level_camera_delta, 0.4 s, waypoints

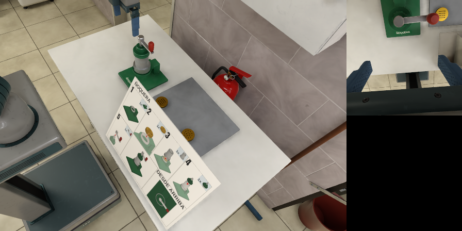R -112 504 663, 0 100 0, 59 0 -81, 110. Base. Camera 841, 8 85 52, 100 -9 0

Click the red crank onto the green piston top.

done
